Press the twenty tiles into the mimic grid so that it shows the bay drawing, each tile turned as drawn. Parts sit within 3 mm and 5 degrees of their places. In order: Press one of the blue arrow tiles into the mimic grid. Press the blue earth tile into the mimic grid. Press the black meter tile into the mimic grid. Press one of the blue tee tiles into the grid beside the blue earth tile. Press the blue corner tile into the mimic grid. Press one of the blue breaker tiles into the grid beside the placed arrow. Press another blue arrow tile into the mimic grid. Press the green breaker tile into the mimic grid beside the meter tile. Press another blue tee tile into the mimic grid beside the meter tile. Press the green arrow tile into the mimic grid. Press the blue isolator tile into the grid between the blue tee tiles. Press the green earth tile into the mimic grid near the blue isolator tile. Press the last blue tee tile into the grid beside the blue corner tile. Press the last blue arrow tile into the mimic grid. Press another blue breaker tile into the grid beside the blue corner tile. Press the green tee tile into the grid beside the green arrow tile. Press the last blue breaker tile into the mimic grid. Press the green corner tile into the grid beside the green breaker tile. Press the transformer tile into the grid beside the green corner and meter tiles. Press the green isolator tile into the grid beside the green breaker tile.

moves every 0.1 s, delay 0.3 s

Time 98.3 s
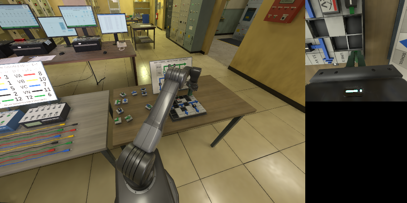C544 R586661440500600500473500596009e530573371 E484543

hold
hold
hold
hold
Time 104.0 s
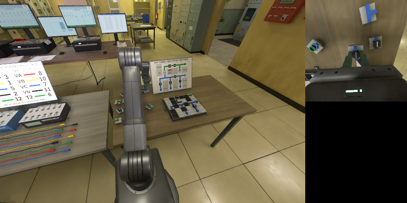C544 R486649445499600500472500596024e477547365 E484543

R557499469
R558499471
R559500472
R560499475
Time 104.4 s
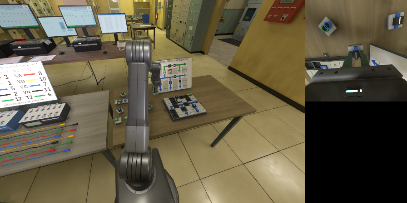C544 R509647433500600500473499596024e487539358 E484543

R560499477
R561499478499501500500
R561500480
R560502482
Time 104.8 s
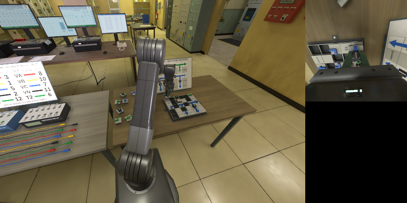C544 R531647424500600501473499596024e500536353 E484543

R556504483
R545507486
R533509490
R518508495
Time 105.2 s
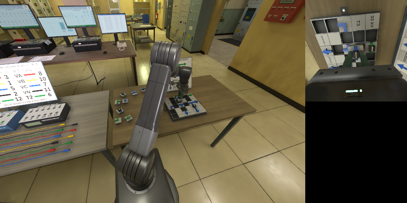C544 R560648415499600500474500597024e513538352 E484543

R508505497
R501502499
hold
R499499499
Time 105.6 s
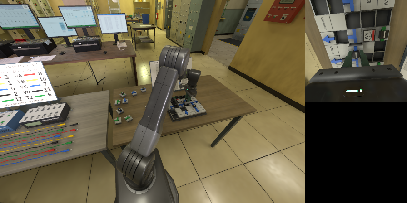C544 R572651412499600500474500597024e521542352 E484543

hold
hold
hold
R499499499
R498499499
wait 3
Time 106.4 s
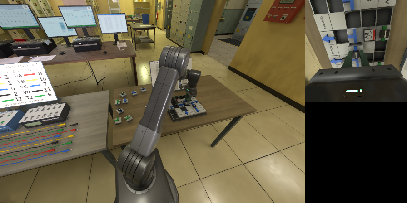C544 R573652412500600500474500597024e522543352 E484543

R500503499
R501507499501500500500
R500511499
R500513499
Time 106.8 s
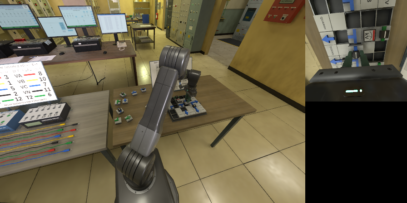C544 R573652412500600500474500597024e522543352 E484543

R499514499
R499513499
R499510499
R500507499500500500510
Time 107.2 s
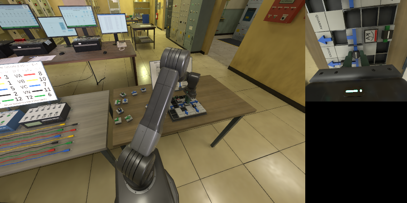C544 R573657412499600500474499597024e523545354 E484543

R500503499500500500508
hold
hold
hold
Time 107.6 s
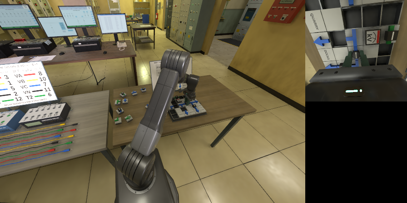C544 R573661412500600500474500597024e524547356 E484543

hold
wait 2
R499493499
R499485499
R496476498
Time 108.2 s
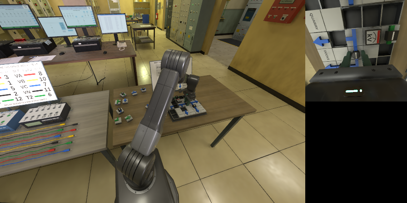C544 R573661412499600500474500597032e524547356 E484543

R490474496500500499492
R477478492500498499500
R463486487500496500500
R450493483500495500500
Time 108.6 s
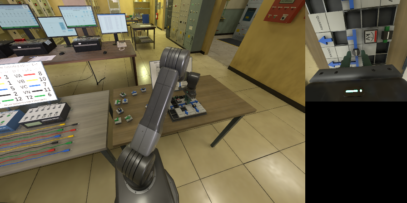C544 R572655411500600500474500597032e522544354 E484543

R442497481500495500500
R438498480500495501500
R437499479500494501500
R437499479500494500500
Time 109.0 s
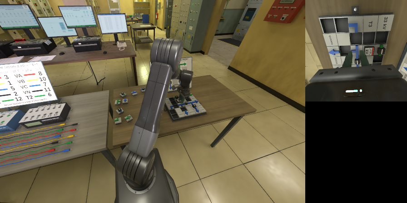C544 R558650407500600500469500595024e513535347 E484543

R437499479500494500500
R437499480500494501500
R437499480500494501500
R437499480500494500500
